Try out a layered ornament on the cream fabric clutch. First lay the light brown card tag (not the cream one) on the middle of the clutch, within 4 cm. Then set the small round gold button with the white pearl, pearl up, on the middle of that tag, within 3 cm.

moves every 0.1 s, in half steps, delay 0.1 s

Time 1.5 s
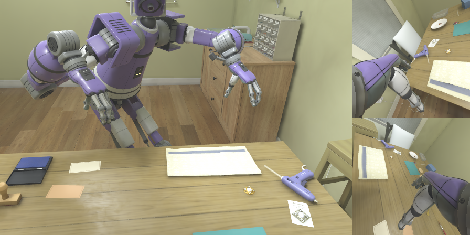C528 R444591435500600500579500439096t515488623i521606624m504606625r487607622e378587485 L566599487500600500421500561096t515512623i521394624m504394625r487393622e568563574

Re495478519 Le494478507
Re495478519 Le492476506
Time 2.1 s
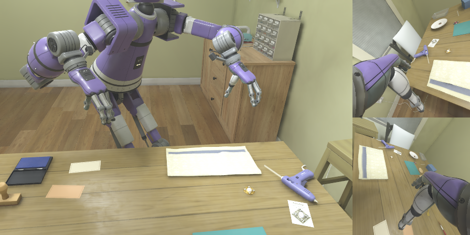C528 R444591435500600500579500439096t515488623i521606624m504606625r487607622e376579491 L566599487500600500421500561096t515512623i521394624m504394625r487393622e566556576

R500500500e498476516 L500500500e488474505
R500498500e498480514 Le491476504
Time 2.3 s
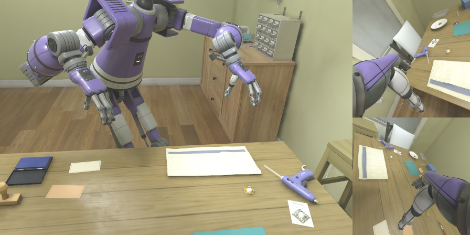C528 R444591435500600500579500439096t515488623i521606624m504606625r487607622e376577493 L566599487500600500421500561096t515512623i521394624m504394625r487393622e564553576

Re497486510 L499500502e493484502
R500498500e498490506 Le495490503
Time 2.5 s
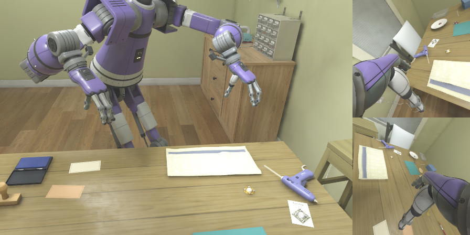C528 R444591435500600500579500439096t515488623i521606624m504606625r487607622e376575494 L566599487500600500421500561096t515512623i521394624m504394625r487393622e564551576

Re499492504 L500496500
hold
